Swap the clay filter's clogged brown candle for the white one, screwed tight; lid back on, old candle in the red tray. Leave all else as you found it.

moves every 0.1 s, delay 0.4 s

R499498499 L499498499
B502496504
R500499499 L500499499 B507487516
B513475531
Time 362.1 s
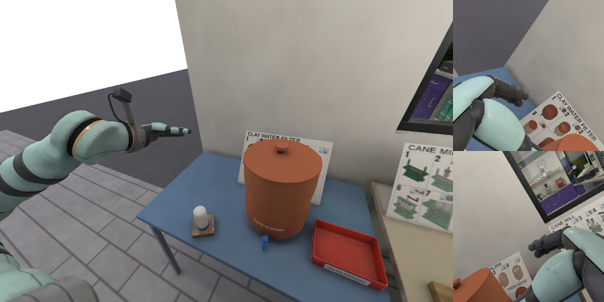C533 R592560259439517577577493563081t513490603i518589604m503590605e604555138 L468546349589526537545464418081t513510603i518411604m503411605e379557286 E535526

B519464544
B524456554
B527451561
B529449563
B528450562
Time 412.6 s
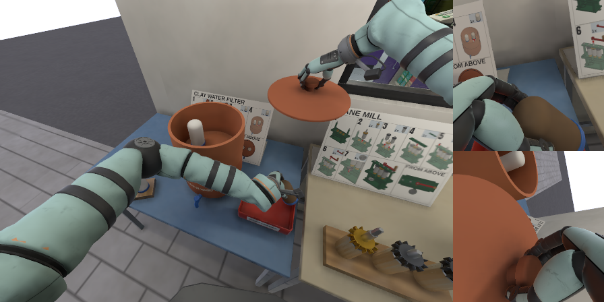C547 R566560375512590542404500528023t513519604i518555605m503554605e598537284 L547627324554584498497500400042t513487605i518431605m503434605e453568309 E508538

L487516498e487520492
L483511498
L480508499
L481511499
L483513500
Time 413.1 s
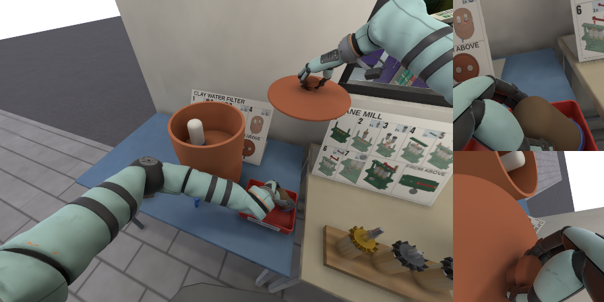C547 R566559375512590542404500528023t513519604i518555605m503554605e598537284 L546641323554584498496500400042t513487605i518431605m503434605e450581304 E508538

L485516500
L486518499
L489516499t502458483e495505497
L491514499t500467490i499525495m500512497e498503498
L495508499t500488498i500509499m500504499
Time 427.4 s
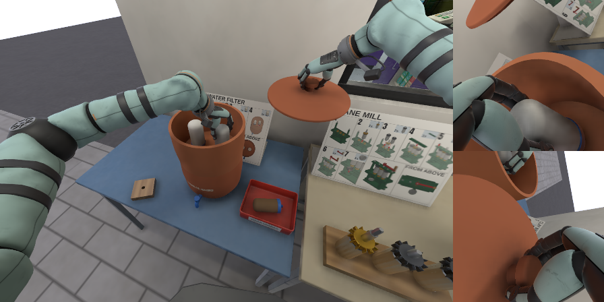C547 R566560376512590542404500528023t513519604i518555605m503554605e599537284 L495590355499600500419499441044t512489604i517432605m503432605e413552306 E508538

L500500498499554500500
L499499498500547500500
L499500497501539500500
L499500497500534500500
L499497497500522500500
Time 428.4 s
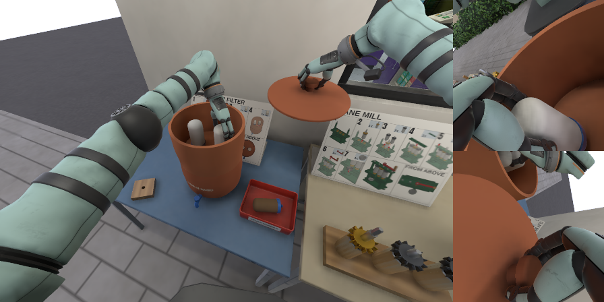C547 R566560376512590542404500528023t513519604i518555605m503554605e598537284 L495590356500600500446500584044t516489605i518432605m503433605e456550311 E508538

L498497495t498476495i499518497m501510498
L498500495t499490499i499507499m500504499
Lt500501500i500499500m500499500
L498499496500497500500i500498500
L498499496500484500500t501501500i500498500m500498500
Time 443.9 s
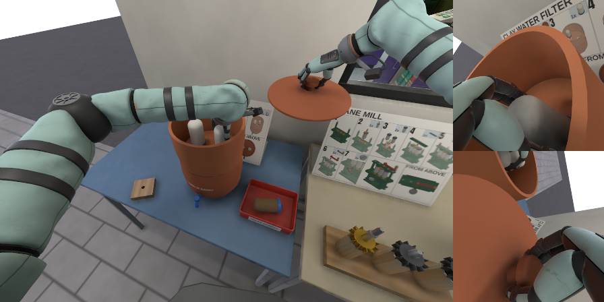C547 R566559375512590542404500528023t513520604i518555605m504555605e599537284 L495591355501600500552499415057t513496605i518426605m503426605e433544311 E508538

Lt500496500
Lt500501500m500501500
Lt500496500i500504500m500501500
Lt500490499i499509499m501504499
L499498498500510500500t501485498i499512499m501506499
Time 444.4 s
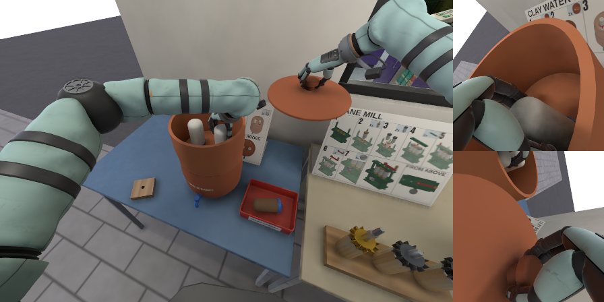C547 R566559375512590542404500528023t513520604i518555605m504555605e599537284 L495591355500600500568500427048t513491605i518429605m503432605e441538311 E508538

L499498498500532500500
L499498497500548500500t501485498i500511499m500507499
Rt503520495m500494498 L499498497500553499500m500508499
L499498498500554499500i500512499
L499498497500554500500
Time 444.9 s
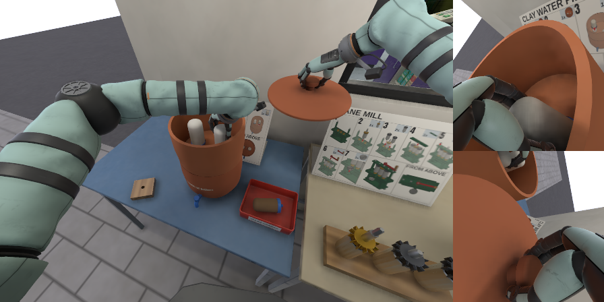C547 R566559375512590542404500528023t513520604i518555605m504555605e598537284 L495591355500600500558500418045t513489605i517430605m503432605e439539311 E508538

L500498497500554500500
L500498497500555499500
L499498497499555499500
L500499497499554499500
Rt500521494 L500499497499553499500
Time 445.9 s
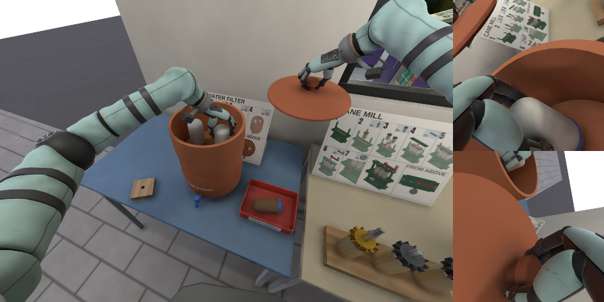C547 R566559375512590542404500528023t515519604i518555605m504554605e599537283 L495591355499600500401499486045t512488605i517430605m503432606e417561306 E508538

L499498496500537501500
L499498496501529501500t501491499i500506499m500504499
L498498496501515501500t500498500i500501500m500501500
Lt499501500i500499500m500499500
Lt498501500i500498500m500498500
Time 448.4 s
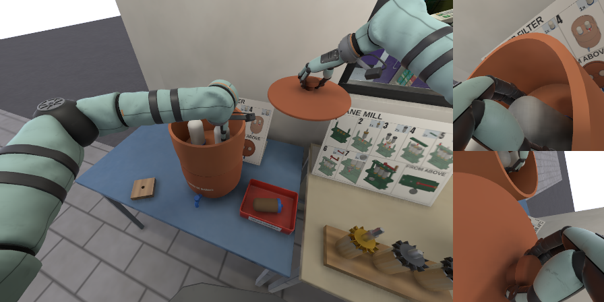C547 R566559375512590542404500528023t514520604i518555605m504554605e599537284 L495591355501600499526499404057t513496605i518426605m504426606e426546310 E508538

Lt500496500i500499500m500505500
L499498498500513500500t500496500i500499500
L500498498500535500500t500496500m500501499
L499498498500549500500t500498500i500502500m500502499
L498499498500553500500t500493500i500506500m500505499
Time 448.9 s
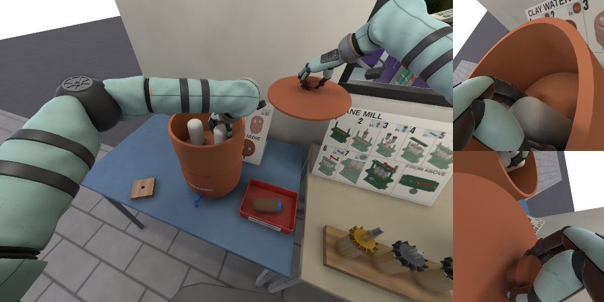C547 R566559375512590542404500528023t513520604i518555605m504554605e598537284 L495591355500600500569500427050t513492605i518429605m504430606e441537311 E508538

L498499498500554500500t500488499i500510500m500507499
Rt502520494 L499498498500555499500t500486498i500510499m501507499
L500498497500555499500t500486498i500511499m501508499
L499498497500554499500
L499498498500554499500
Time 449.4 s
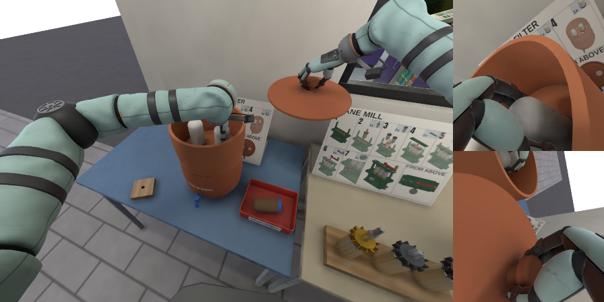C547 R566559375512590542404500528023t513520604i518555605m504554605e599537284 L495591355499600499500499400046t513489605i518429605m503431605e426547310 E508538

L500498498500554499500t502487498
L500498497499554499500
L500498497499554499500
L500498497500554500500
L500498497500554500500
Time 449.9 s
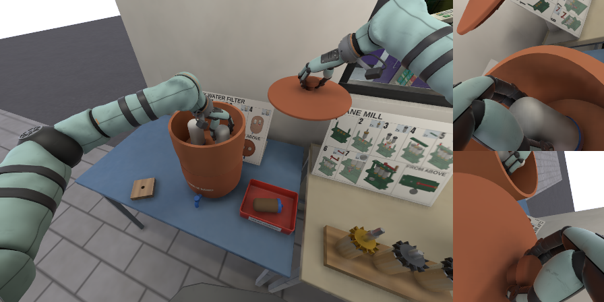C547 R566559375512590542404500528022t513520604i518555605m504554605e599537283 L495591355499600500414499450045t512488605i518430605m503431606e413557305 E508538

L500498497500550500500
L499498496501543500500
L499498496501538501500
L499498496501528502500t499484497i499508499
L498498496501513502500
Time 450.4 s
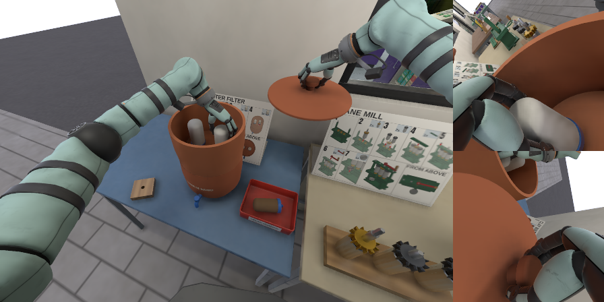C547 R566559375512590542404500528022t513520604i518555605m504554605e599537283 L495591355500600499412501548045t513489605i518431605m503432606e431559310 E508538

Lt494485498i500508499m501505499
hold
Lt491485498
hold
Lt494489499i500507500m501504499
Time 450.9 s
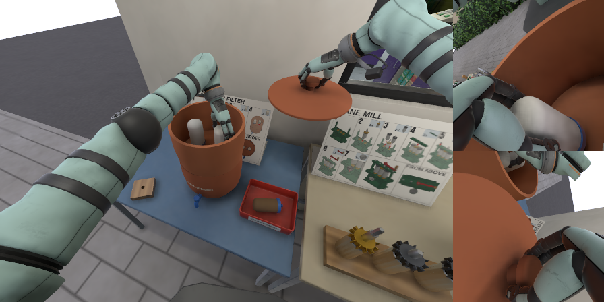C547 R566559375512590542404500528022t513520604i518555605m504554605e598537283 L495591356501600500445501584044t519489604i517431605m503434606e455551311 E508538

Lt498496500i500502500m500502500
Lt501501500i500499500m500499500
Lt501501500i500499500
L498498495500498500500t500502500i500498500m500498500
L498498495500484500500t500502500i500498500m500498500e474515502
L497498495500469500500t499506500i500495500m500494500
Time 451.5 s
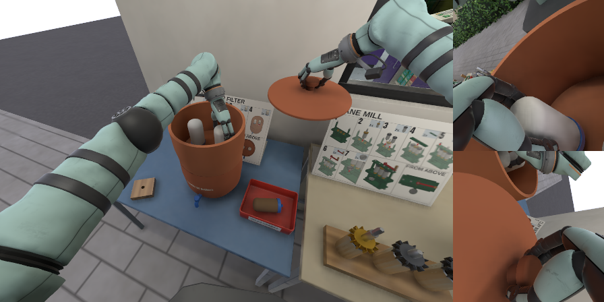C547 R566559375512590542404500528022t513520604i518555605m504554605e599537284 L495591356500600500445500584045t518489605i517430605m502433606e456551311 E508538

L496498496501461499500t496505500i500497500m501495500
L497498497501454499500t495503500
L499498498500448499500
Rt502520495m500494497 L499498498500446499500i501501500
L499498498501446498500t499499500
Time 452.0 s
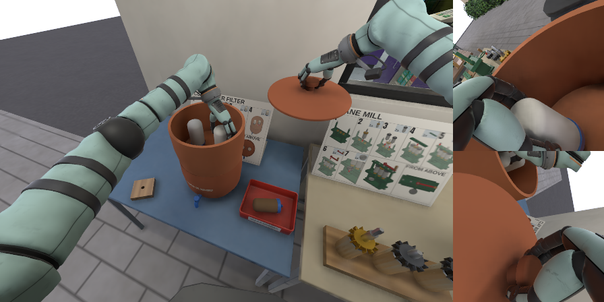C547 R566559375512590542404500528022t513520604i518555605m504554605e598537283 L495592355498600500422499562054t518494605i517426605m502428606e444557311 E508538

L500498498501446498500
L500498498501453498500t499497500i500503500m500504500
L500497498501474499500t499496500i500505500m500505500
L500498498500492499500m500505500
Lt500496500i500505500m500505500
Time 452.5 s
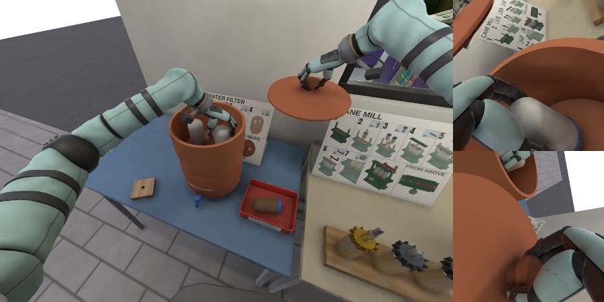C547 R566559375512590542404500528023t514519604i518555605m504554605e599537284 L495592355498600500405498468057t513496605i518426605m503426606e418563306 E508538

L499498498500507500500t500496500i500499500m500500499
L498498497500528501500i500499500
L498499497500546500500t500500499i500501500m500501500
L499498498500553499500t500495500i500506500m500504500
L500498498500547499500t500490499i500510499m500507499
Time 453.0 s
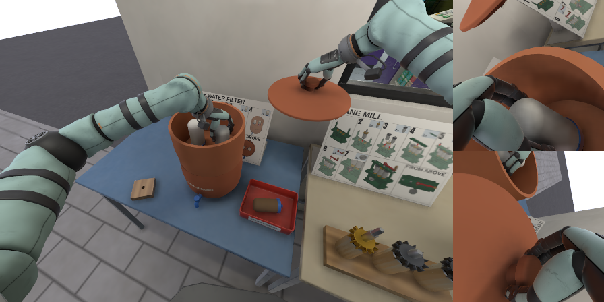C547 R566559375512590542404500528023t514519604i518555605m504554605e598537284 L495592355500600500420500440049t513492605i518430605m503431606e413560305 E508538

L501498498500527500500t501486499i499512499m501508499
Lt499486498i500510499m501506499
L499498498501501500500t497484498i500510499m501506499
Lt496484497
hold
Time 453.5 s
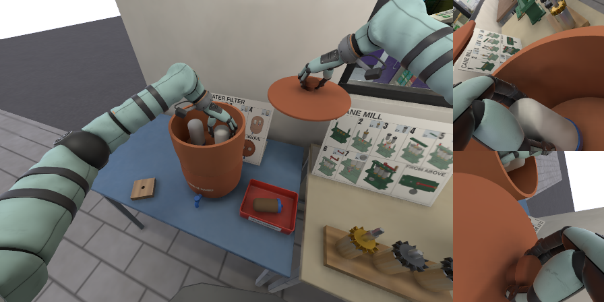C547 R566559375512590542404500528023t514519604i518555605m504554605e599537283 L495592355500600500401500514046t515490605i518431605m503432605e423562308 E508538

L499498498500506500500t495485498
L499498498500524500500
L499498498500539500500
L499498498500545500500t493485498
L500498497500541501500
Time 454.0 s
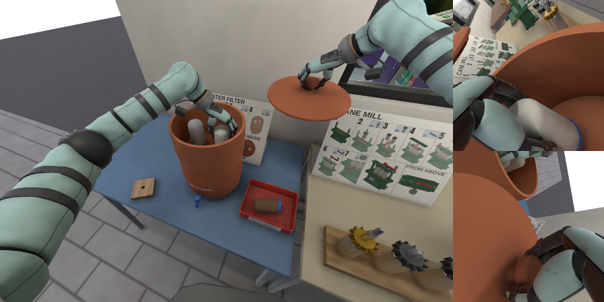C547 R566559375512590542404500528023t514519604i518555605m504554605e599537284 L495592355500600500402500518045t516489604i518432605m503432605e425562309 E508538

L500498497501524501500t490486497
L500498497501508500500t486486497
L499498497
hold
Lt494491499i501506500m501504500
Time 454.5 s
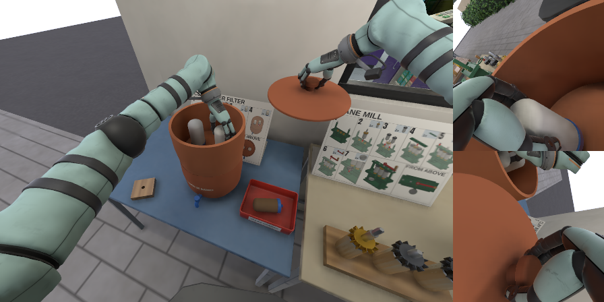C547 R566559375512590542404500528023t514519604i518555605m504554605e599537284 L495592356500600500433500574044t520489605i518432605m503432605e445556312 E508538

Lt499498500i500502500m500501500
Lt501501500i500499500m500499500
Lt501501500i500499500m500499500
L499494497500499500500t500502500i500498500m500498500
L499481497500496500500t499502500i500497500m500497500
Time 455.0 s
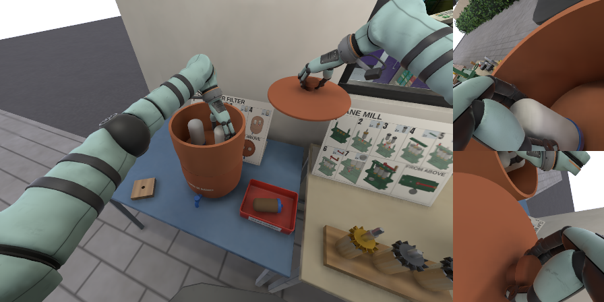C547 R566559375512590542404500528023t514519604i518555605m504554605e599537284 L495592356500600500435500576045t518489604i518432605m503432605e448555312 E508538

R495495496 L499467497500493500500t498507500i500493500m500493500
R487495494 L498457496500491500500t496510500i500491500m500490500
R476495493t500521494 L495452493501490500500t495508500
R464495491499500501500 L484456486502490500500m501495500
R456496490 L472465479503490499500t497501500
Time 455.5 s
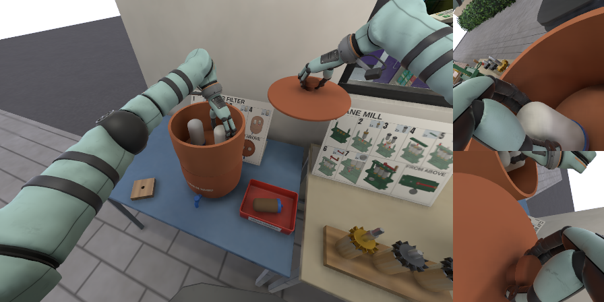C547 R566559375512590542404500528023t514519604i518555605m504554605e599537283 L495586356500600500432500574051t519492605i518429605m503430605e447553311 E508538

R452496489 L463473473503492499500
R452496489499500501500 L460478469504493499500
R453496489e480494509 L460481468505493499500
R453496488499499501500e478493509 L460483468506493499500
R455496488e477495509 L460485468508493499500
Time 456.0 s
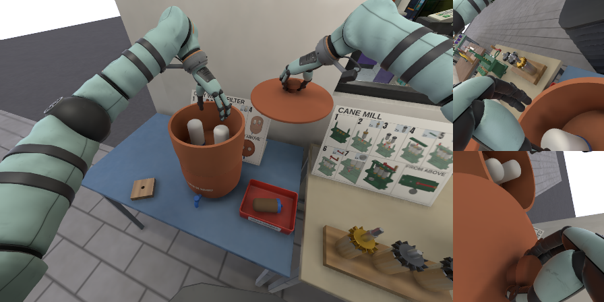C547 R549560372512590541404500528023t514520604i518555605m504554605e596536285 L487565350500600504420497560068t514501605i518421605m504420606e431545311 E508538

R455496489499500501500e474497510 L460487467509493498500
R454495489e471496510 L459488467510493498500
R454496489499500500500e469495508 L460489468511493498500
R455496489499500501500e468494507 L463489470510494499500
R456497489e467495506 L468491473509495499500
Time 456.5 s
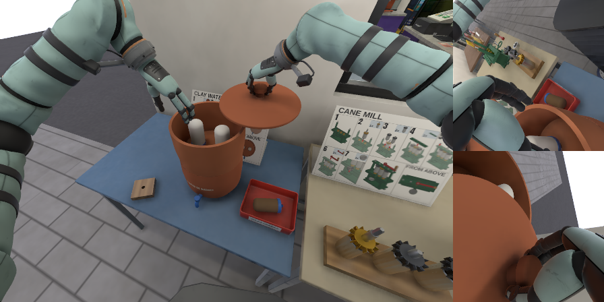C547 R523560368511591539404499528022t513520604i518555605m504554605e587533289 L466556333500598519412491547068t513501605i518421605m504420606e401544299 E508538

R458496489500500501500 L476493479507496499500
R461497490 L485495486504497500500
R469502492499500501500 L494497493
R479506494
R490510496 L501499499
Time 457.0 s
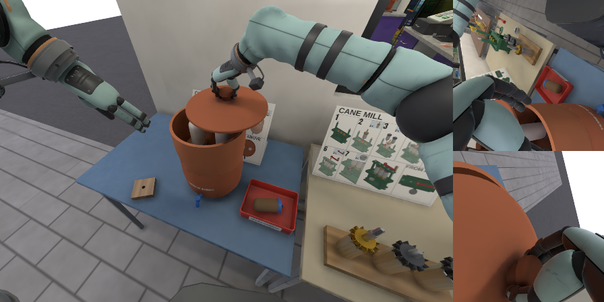C547 R497560363510592537404499528022t513520604i518555605m504554605e571530294 L446551319501592538407487533068t513501605i518421605m504420606e378541274 E508538

R497509497
R500503497
hold
hold
hold
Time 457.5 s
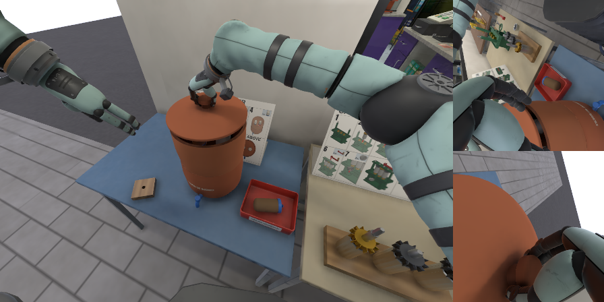C547 R484565361510593536404499528022t513520604i518555605m504554605e560531295 L443550317500592540406486531068t513501605i518421605m504420606e375538266 E508538

hold
hold
R502496497 L502498498
R503495497 L503498498
hold
hold
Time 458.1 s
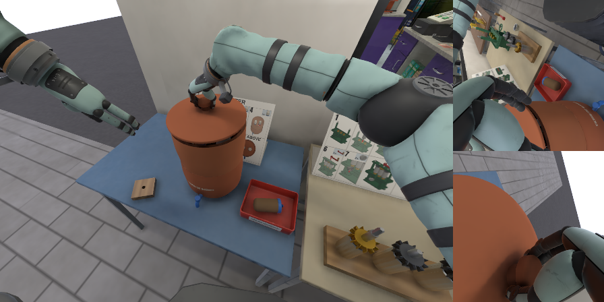C547 R484566361509593536404499528022t513520604i518555605m504554605e560533295 L443550317500592540406486532068t513501605i518421605m504420606e375538266 E508538

R501496497
hold
R501497497
R501501497
R502504498499500501500
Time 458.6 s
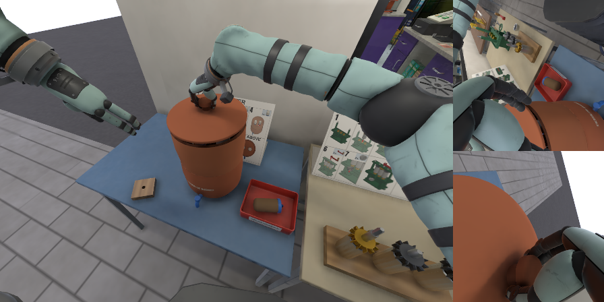C547 R484566361509593536404499528022t513520604i518555605m504554605e560533295 L444550317500592540406486532068t513501605i518421605m504420606e375538267 E508538

R502504498498500501500
R501504497t502520495
R501504497499500501500
R501502497 L501499497
R501499497
L501498498
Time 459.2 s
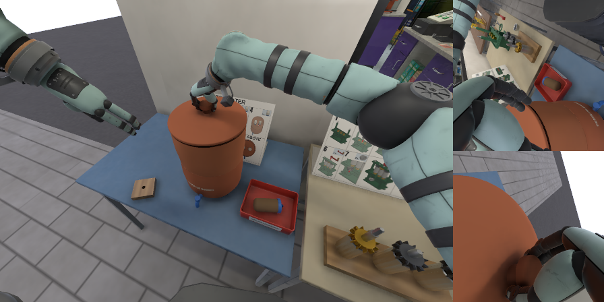C547 R484569361509594534404498528022t513520604i518555605m504554605e561534295 L444550317500592540406486531068t513501605i518421605m504420606e375538267 E508538

hold
hold
R501500499t501511498i499490497m500497499
R501500499500499500500t500501500i500499500m500499500
Rt500499500i500501500m500501500
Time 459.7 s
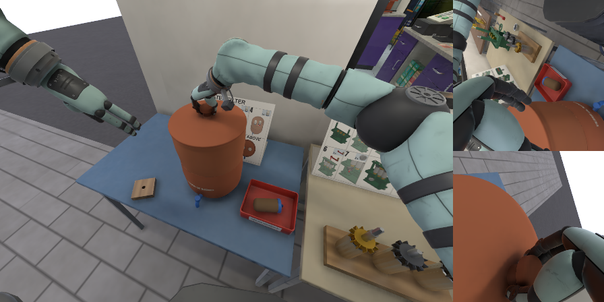C547 R484572361508594534404498528022t513520604i518555605m504554604e561536296 L444550317500592540406486531068t513501605i518421605m504420606e375538267 E508538

Rt500499500i500502500m500502500
Rt500499500i500503500m500503500
Rt500498500i500503500m500503500
Rt500492500i500511501m500511500
R501497498t500484500i500519501m500516501
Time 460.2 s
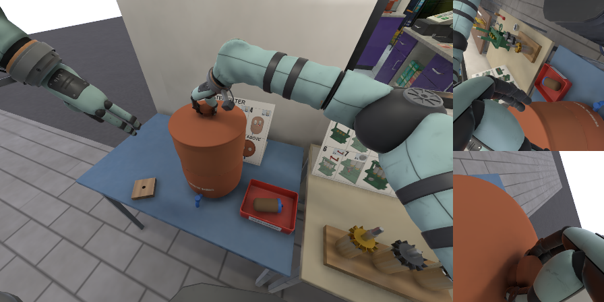C547 R484572361507594533404498527025t513517604i518556605m504555605e561537296 L444550317500592540406486532068t513501605i518421605m504420606e375539267 E508538

R501487496500499500500t500480499i500524499m500517500
R501476493t500490500i500516499
R504471486t500498500i500504500e506480496
R509470479t499503500i500497500m499502500e514478495
R515475469
R521481461i500497500
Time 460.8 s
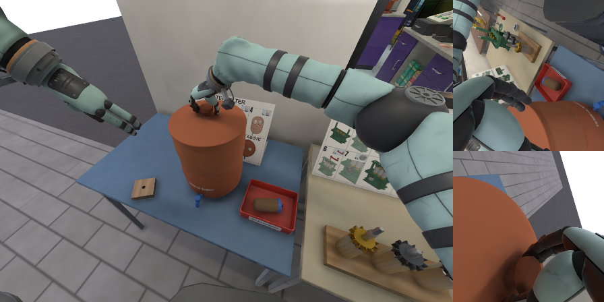C547 R484570361507594533404498527055t513504605i518573606m504570605e561535296 L444550317500592540406486532068t513501605i518421605m504420606e375539267 E508538

R524484458
R524485458
R522486460
R519488464
R515491472
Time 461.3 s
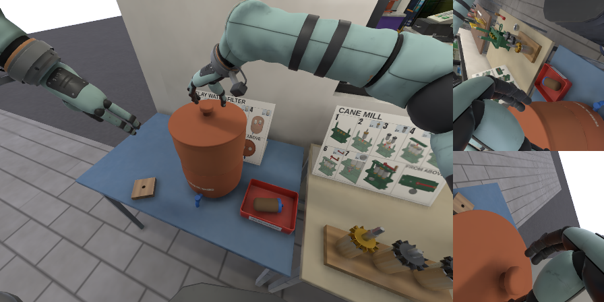C547 R489557350507594534404497527061t513502604i518576605m503576605e573524292 L444550317500592540406486532068t513501605i518421605m504420606e375538267 E508538

R510493481
R506495490
hold
hold
hold
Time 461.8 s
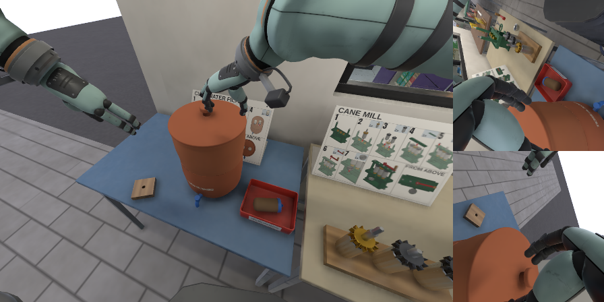C547 R500550328507594534404497527060t512503604i518576605m503576605e589517284 L443550317500592540406486532068t513501605i518421605m504420606e375538267 E508538

R501499498
hold
hold
hold
hold
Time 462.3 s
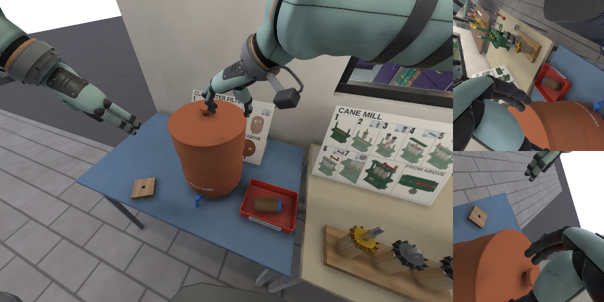C547 R502549326507594533404498527060t512503604i518576605m503576605e590516283 L443550317500592540406486532068t513501605i518421605m504420606e375538267 E508538

hold
hold
hold
hold
hold
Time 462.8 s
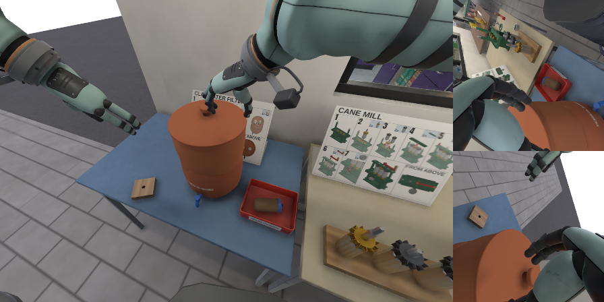C547 R502549326507594533404498527060t512503604i518576605m503576605e590516283 L443550317500592540406486531068t513501605i518421605m504420606e375538267 E508538

done
